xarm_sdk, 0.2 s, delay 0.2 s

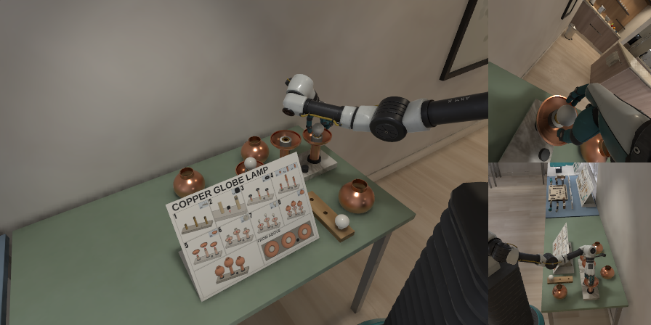R 433 -574 189, 0 0 -100, -82 -57 0, 57, tips 15 11 124, 23 82 126, 7 83 125, -10 40 65, -22 40 58. Base. Camera 467 458 857, 19 -75 -64, -98 -21 -5
arm.set_servo_cartesian([432.7, -574.0, 189.3, -179.7, 0.1, -55.0])
arm.set_gripper_position(503)
arm.move_thumb(15.1, 10.8, 124.2)
arm.move_index(23.4, 82.5, 125.6)
arm.move_middle(6.6, 82.6, 124.9)
arm.move_ring(-9.6, 39.9, 65.3)
arm.move_little(-21.8, 39.6, 58.1)
base.move(0.0, 0.0, 0.0)

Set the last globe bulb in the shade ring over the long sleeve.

arm.set_servo_cartesian([432.6, -574.8, 213.4, -179.7, 0.3, -29.3])
arm.set_gripper_position(500)
arm.move_thumb(15.1, 11.5, 124.2)
arm.move_index(23.3, 82.9, 125.6)
arm.move_middle(6.7, 83.0, 124.8)
arm.move_ring(-9.7, 40.0, 66.3)
arm.move_little(-20.8, 39.6, 59.1)
base.move(0.1, 0.0, 0.0)
